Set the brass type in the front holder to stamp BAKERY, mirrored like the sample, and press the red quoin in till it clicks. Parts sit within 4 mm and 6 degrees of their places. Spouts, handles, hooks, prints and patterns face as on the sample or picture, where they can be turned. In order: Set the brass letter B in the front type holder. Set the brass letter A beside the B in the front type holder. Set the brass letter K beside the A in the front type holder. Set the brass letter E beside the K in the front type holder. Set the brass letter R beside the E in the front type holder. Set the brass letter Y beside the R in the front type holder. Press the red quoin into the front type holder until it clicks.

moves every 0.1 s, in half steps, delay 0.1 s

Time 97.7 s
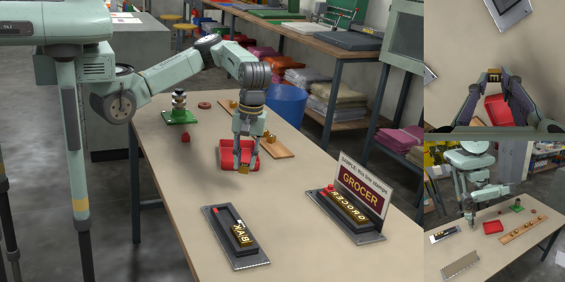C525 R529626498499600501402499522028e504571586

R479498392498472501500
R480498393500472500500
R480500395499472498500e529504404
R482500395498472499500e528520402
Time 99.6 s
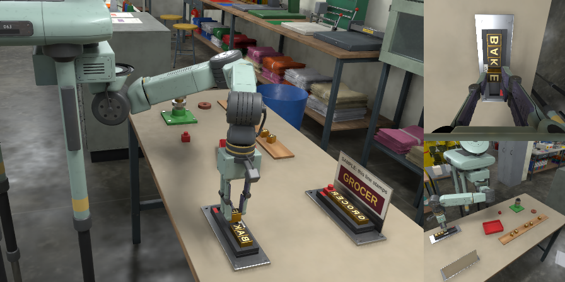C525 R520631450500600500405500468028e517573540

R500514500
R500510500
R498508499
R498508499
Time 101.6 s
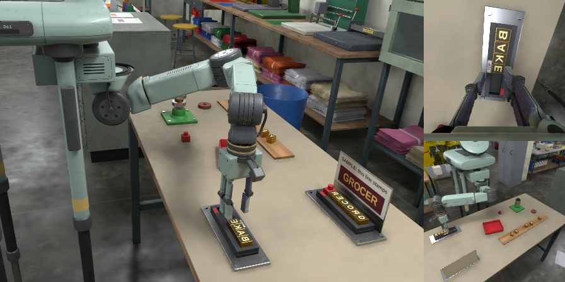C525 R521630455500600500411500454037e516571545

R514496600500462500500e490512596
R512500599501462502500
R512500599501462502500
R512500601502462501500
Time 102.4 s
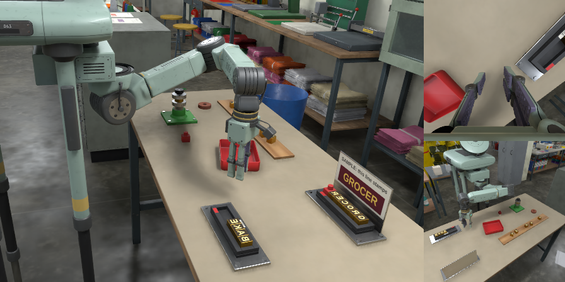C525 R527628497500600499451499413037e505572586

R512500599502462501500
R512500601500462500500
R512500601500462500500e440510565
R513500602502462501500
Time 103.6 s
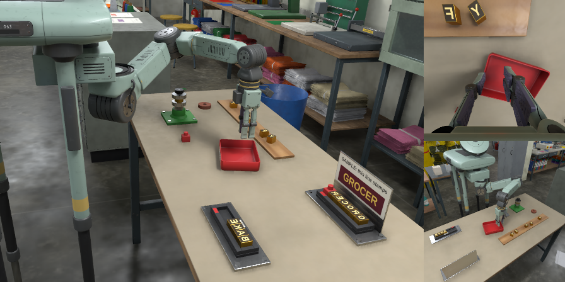C525 R535628563500600499535499406037e465573621

R512500601500462500500
R512500599502462499500
R513500602502460499500
R514500598502462499500e477506509
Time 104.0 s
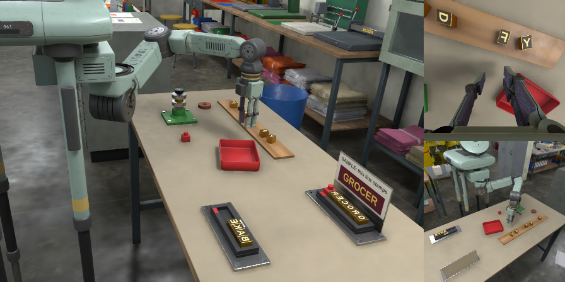C525 R538628588500600499563500422037e455574625

R514502600502462499500e483508507
R514500600502462499500e487506506
R512500601500462500500
R511502597500464500500
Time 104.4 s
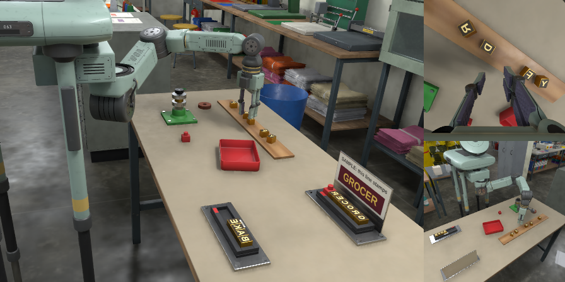C525 R540628607500600500581500441037e452575626

R511506588502462499500
R510508572502464499500
R509512552502468499500
R506518534502472499500
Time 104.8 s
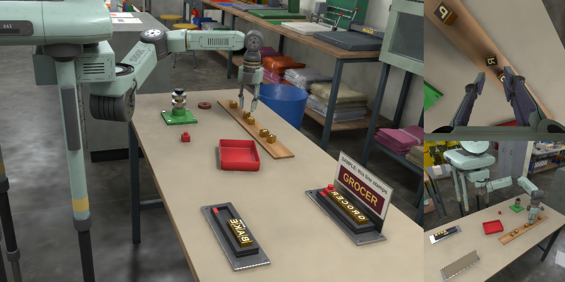C525 R543629626500600499594500466037e453576626

R502516514502484499500
R501510504
R500506500
R500502500500500500500
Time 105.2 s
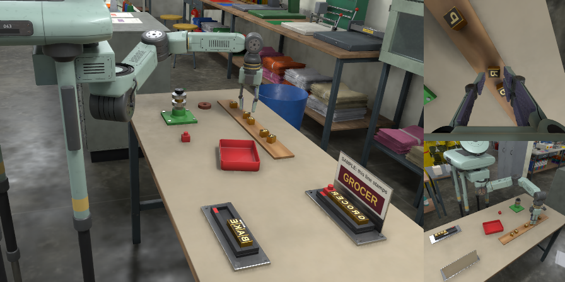C525 R543632631500600500598500479037e453578627

R500500500
hold
hold
R500506500
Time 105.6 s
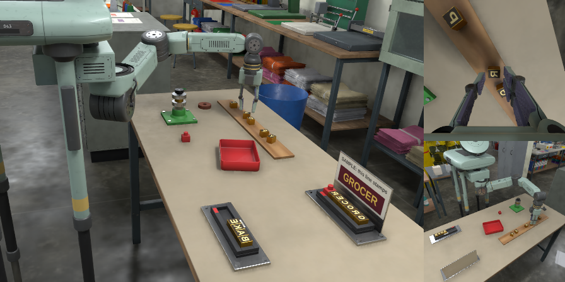C525 R543633631500600500598500479037e453578627

R500514500
R500518500500498500500
R500518500
R498514501
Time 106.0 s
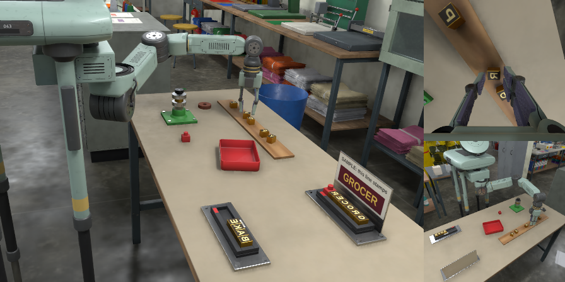C525 R543636631500600500598500479037e453579627

R498510501
hold
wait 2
R500500500500500500482
hold
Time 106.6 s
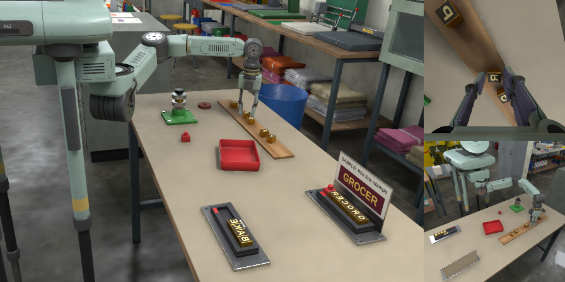C525 R543637631500600500598500479037e453580627

hold
hold
hold
hold
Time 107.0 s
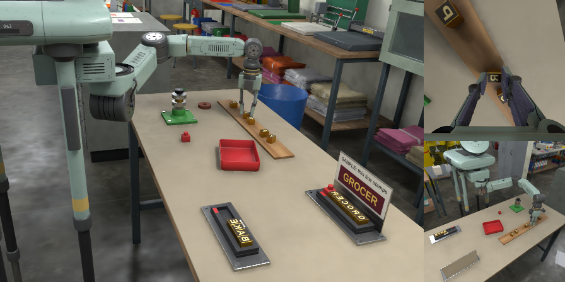C525 R543637631500600500598500480028e453580627

R500494500
R500482500
R500464494500502500500
R499450482500506500500
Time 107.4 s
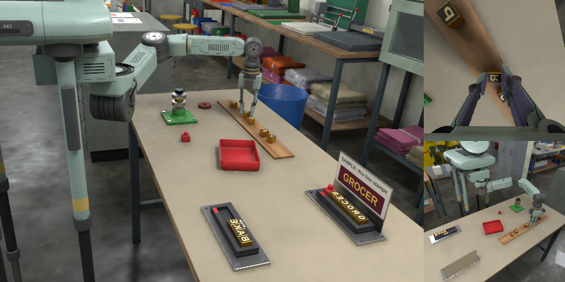C525 R543636631500600500598500479028e453579627

R494450456500516500500
R487466420500530500500
R484484394500540500500
R484494380500546500500
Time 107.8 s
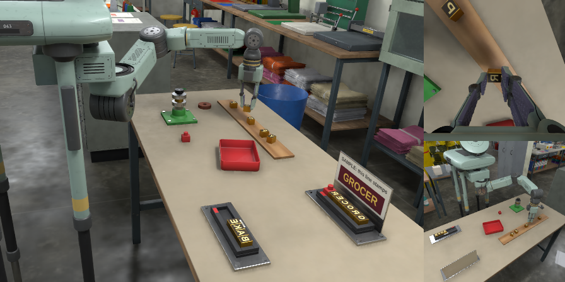C525 R541626618500600500593500463028e451573626

R482498374498550501500
R481500370498552501500
R483500376498550501500
R484498371498552501500e538502489
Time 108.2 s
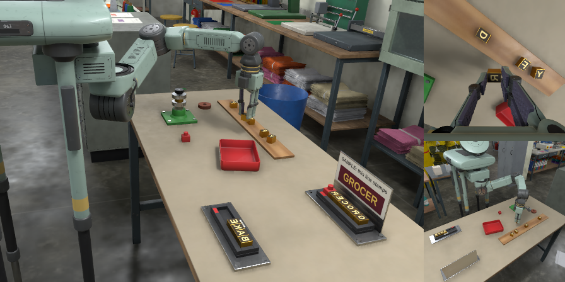C525 R538626594501600501577500436028e453572625

R481498370498552501500e548506486
R483500376498550501500
R482500374498550501500
R482500372500550500500
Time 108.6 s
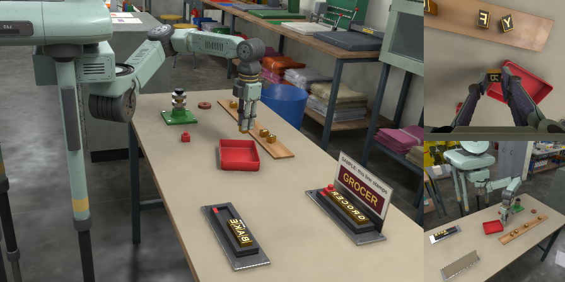C525 R534626567500600500547500411028e462572622

R482500374500550500500
R483500376498550501500
R483498376498550501500
R482498372498550501500
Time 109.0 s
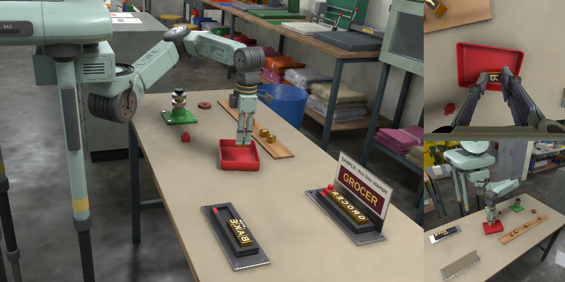C525 R530626539500600500510500401028e478570613

R482500374500550500500
R484500371500552500500e582504416
R483498376498550501500e575508412
R482498374498550501500e570506403
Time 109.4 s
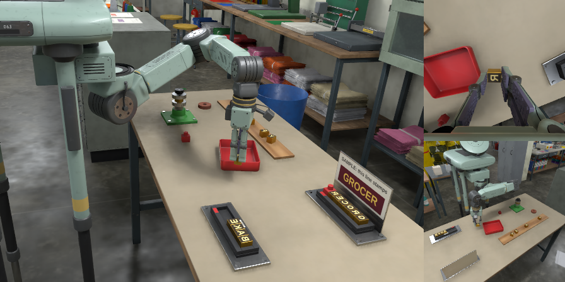C525 R526626508500600501467500406028e500570591

R482500374498550501500
R483500376498548499500
R484500380498550499500
R486498387499550498500
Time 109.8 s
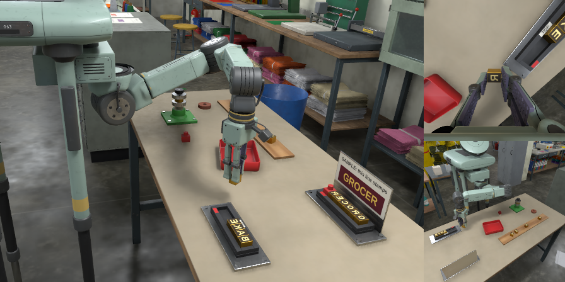C525 R522626484499600500438500421028e510571573

R488500399500550500500
R490502413498550501500
R492508436498544499500
R496512457498536499500
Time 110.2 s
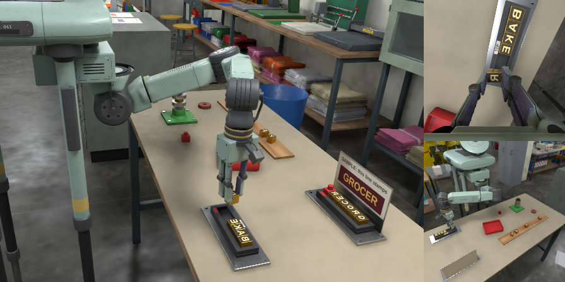C525 R519626461499600501413500451028e516573551

R499512475498524501500
R500512492500510500500
R500508500
hold
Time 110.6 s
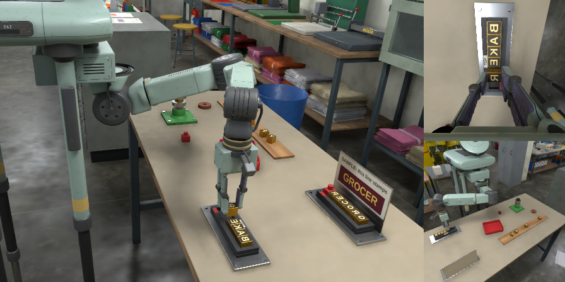C525 R518629455500600500405500468028e518576545

hold
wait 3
R500506500
R500514500
R501516502
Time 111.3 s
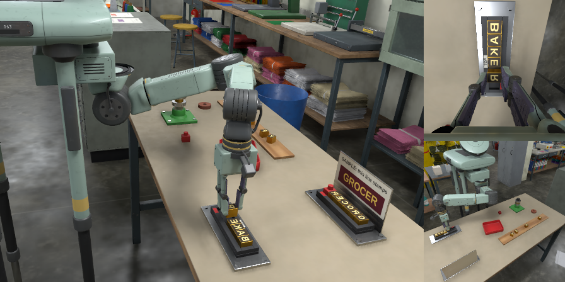C525 R519630455500600500405500468028e518576545

R500514500
R500510500
R498508499
R499508498
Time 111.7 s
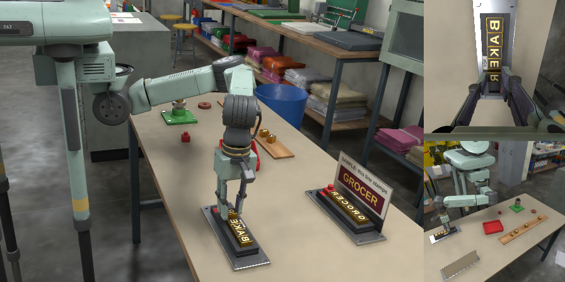C525 R519633455500600500405500468028e518577545

R499510498
R501510498
R504508499
hold
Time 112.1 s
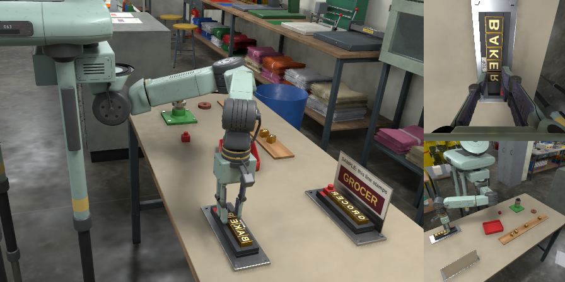C525 R519635455500600500405500468028e518578545

hold
R502502499499498498510
R502502499500498500509
R500500500500500500500
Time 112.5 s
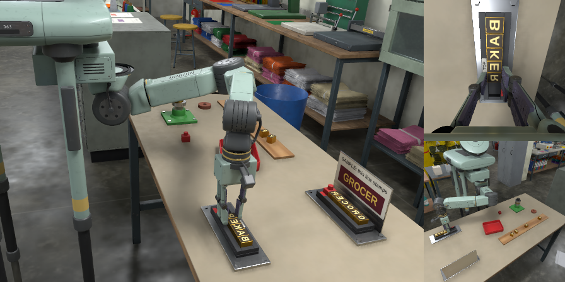C525 R519636455500600500406500467029e518579545

hold
R500498500
R500488500500496500500
R501476504500494500500
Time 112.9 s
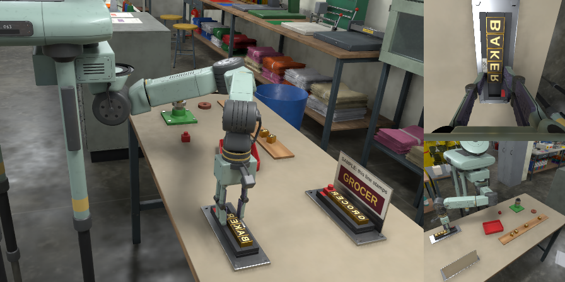C525 R519636455500600500406500467037e518578545

R507468523500492500500
R516468547500490500500
R524476570500490500500
R529488587500490500500
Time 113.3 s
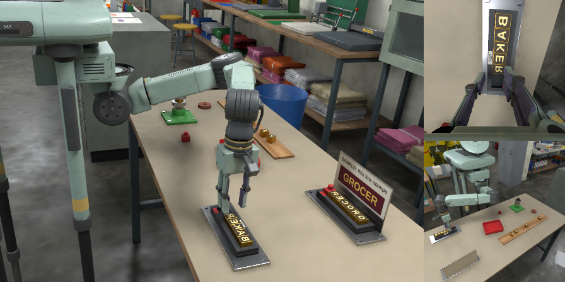C525 R521630460500600500408500462037e517575550

R532496595501490502500e486512589
R532500597501490502500e482514588
R534502596500490500500
R534500596502490499500
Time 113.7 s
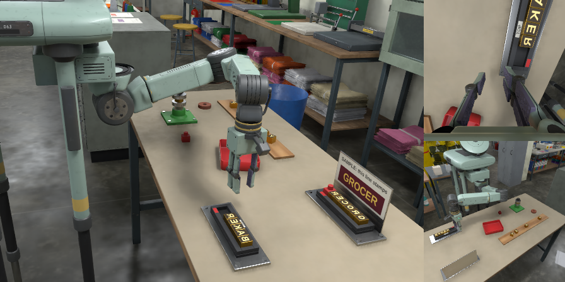C525 R528628483500600499411500454037e512577574

R532500597502490499500
R532500597500490500500
R533500599501492502500
R534500596502492501500
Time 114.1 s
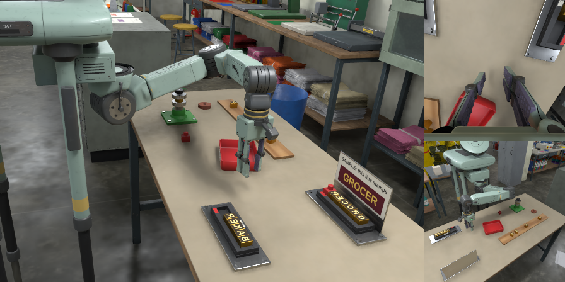C525 R535628501500600499415500448037e506578587

R533500594502490499500
R534500596500490500500
R534500596500490500500
R533500599502490499500
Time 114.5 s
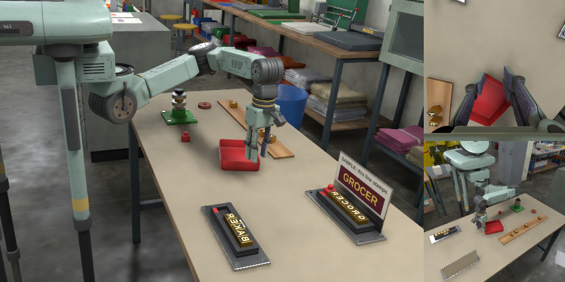C525 R543628525500600499419499442037e495581603

R533500599502490499500
R533500599502490499500
R535502598502490499500
R534502596500490500500
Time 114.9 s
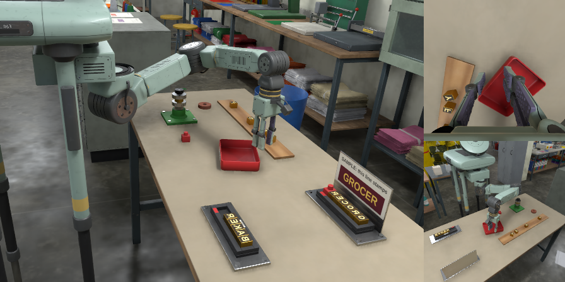C525 R549628544500600499423500436037e489582610

R532500597500490500500
R532500597502490499500
R529504587502490499500e482512516
R524508570502490499500
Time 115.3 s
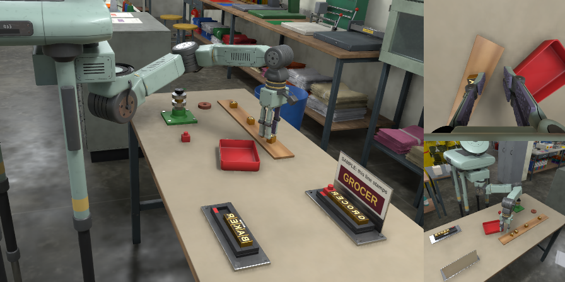C525 R556628565500600499428499431037e482584615

R519514551502490499500
R511518530500490500500
R506516513
R503512503
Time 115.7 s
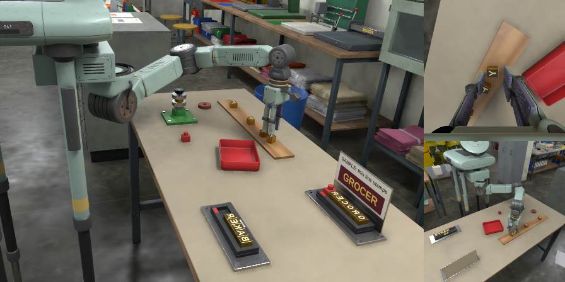C525 R560631577499600499433499425037e481586617

hold
hold
hold
R500500500
hold
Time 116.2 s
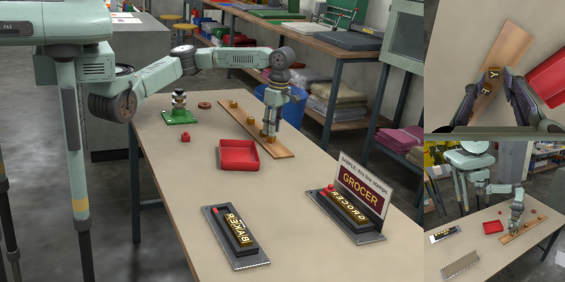C525 R561633577500600500434499425037e481587617

hold
R498508501502498499500
R498514501
R498518501
R498518501
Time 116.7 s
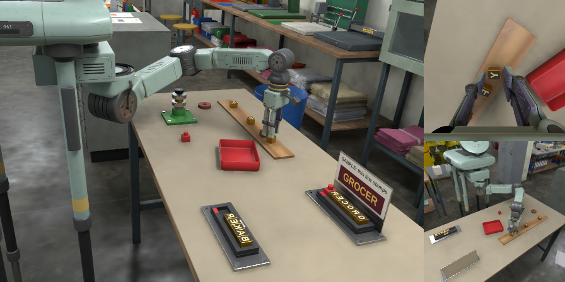C525 R560635577500600500434500424037e480588617

R500514500
R500510500
hold
hold
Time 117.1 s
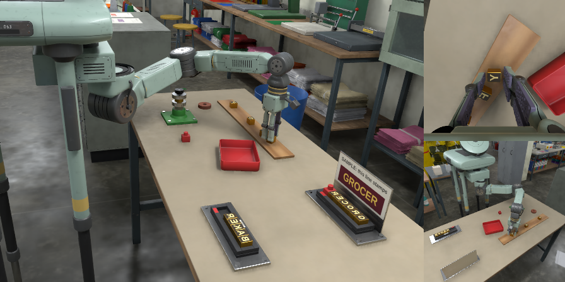C525 R560637577500600500434500424037e480589617

hold
R500500500500500500482
hold
hold
hold
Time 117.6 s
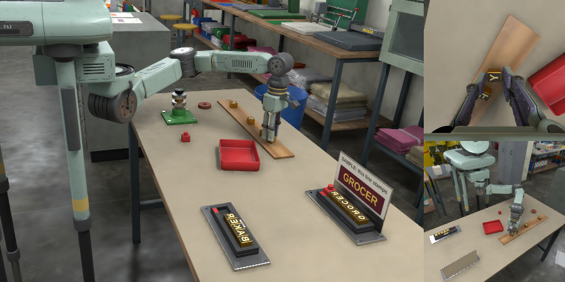C525 R560637577500600500435500424028e480589617

hold
hold
R500492500
R500480500
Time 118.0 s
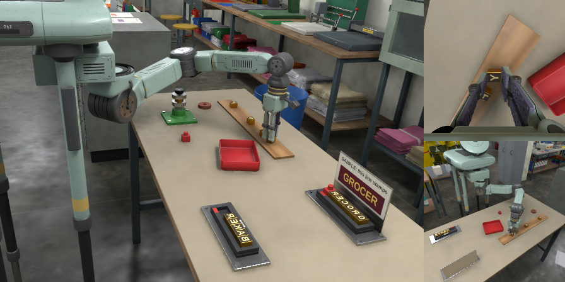C525 R560637577500600500435500424028e480589617

R498464494500502500500
R495452483500504500500
R486454458500508500500
R472468425500510500500
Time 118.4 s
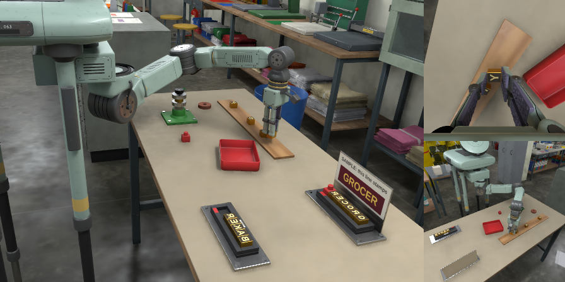C525 R559629575500600500433500426028e481584616

R463484400500512500500
R460494397500512500500
R459498393498512501500
R461498393498512501500
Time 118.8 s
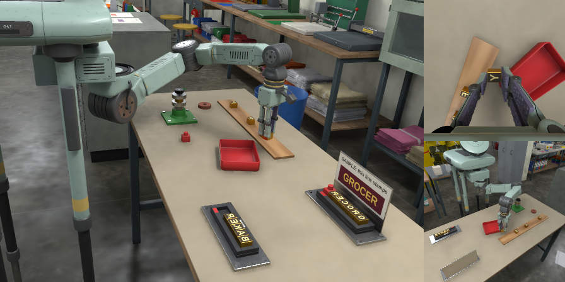C525 R553626557501600501427501431028e484582613

R461500393498512501500
R462500397500512500500
R461500395500512500500e546498456
R461498393498512501500e548496449
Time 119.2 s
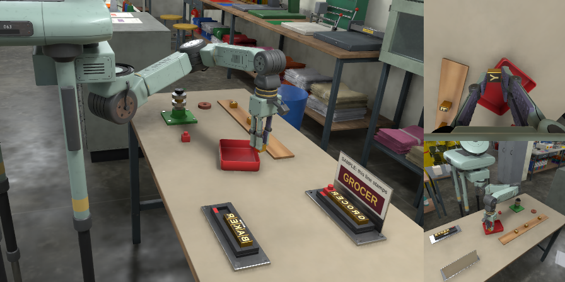C525 R543626531501600501421501439028e494579603

R459500393499512502500
R459500393498510501500
R461500395500510500500
R462498397500512500500
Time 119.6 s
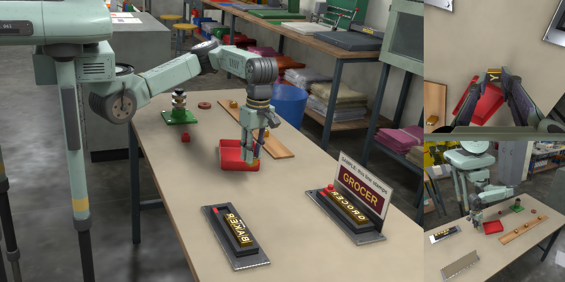C525 R535626510500600500416501445028e502577593

R461498395498512501500
R462500397498512501500
R459500395498512501500
R459500395500512500500
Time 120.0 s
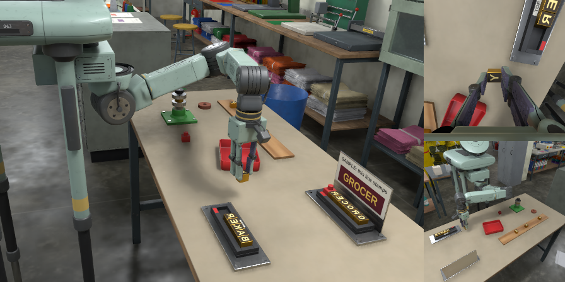C525 R527626487500600501412500453028e511574575

R465500408500512500500
R470502419498512501500
R478506438498512499500
R484510459498512499500
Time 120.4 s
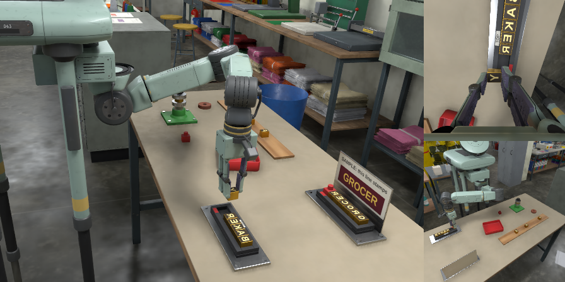C525 R518627465500600501407500462028e516573554

R491512476498508501500
R497512490500504500500
R499508498
hold
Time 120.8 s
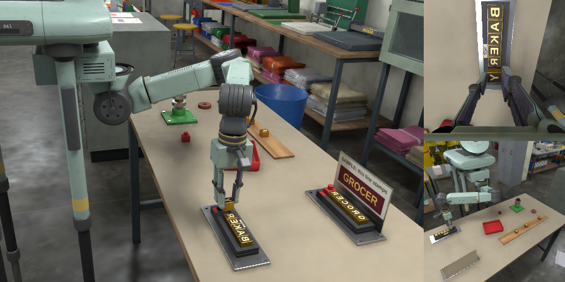C525 R517629460500600500406500467028e517574550

hold
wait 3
R502508501498502501500
R502514501
R502516501
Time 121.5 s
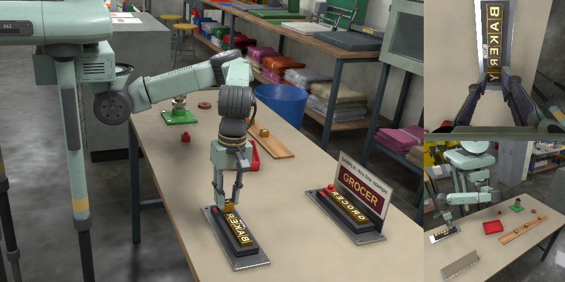C525 R517630461500600500405500468028e517575551

R500512500
R498510499
R498510499
R499510498
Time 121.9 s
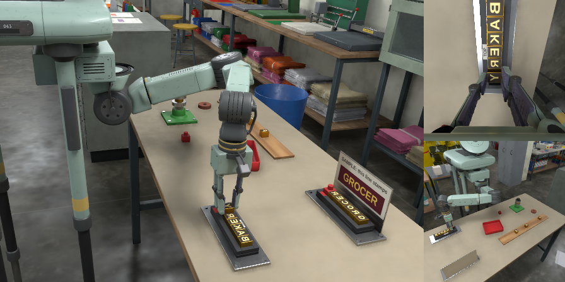C525 R517634461500600500405500468028e518576551

R501508498
R501508498
R501508498
hold
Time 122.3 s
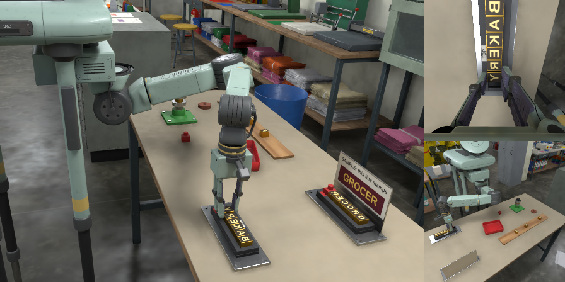C525 R517636460500600499405500468028e518577551

hold
hold
R500502500500500500510
R500502500500500500507
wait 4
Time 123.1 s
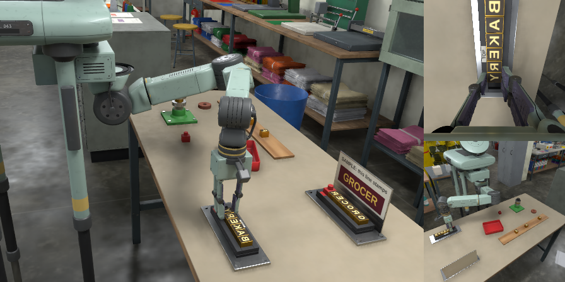C525 R517636460500600500405500468028e518577551

hold
hold
R500492500
R500480500500502500500
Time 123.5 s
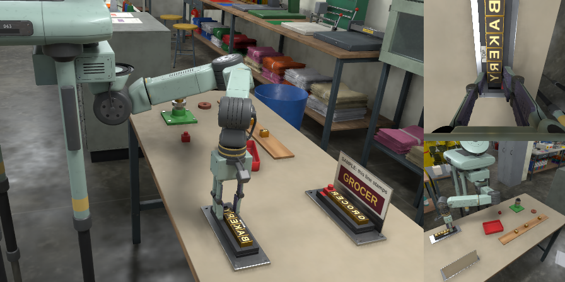C525 R517636460500600500405500468035e518577551

R499470513
R497468534500502500500
R495472564500504500500e489496557
R491482590
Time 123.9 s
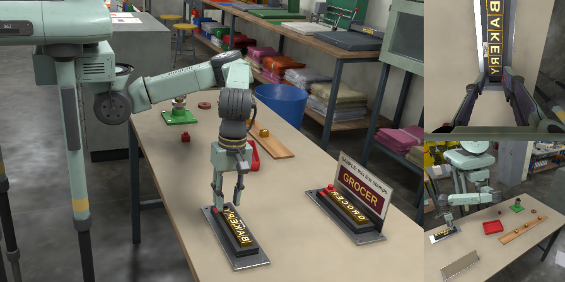C525 R517630465500600500405500470035e516575558

R488492601501502502500
R487498606
R486500604
R485500606502502501500
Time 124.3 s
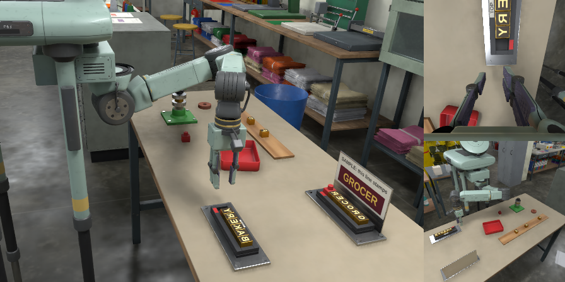C525 R514628487500600499404500471035e509576580

R483500607
R480502606500502500500
R479500606500504500500e434530596
R474500605
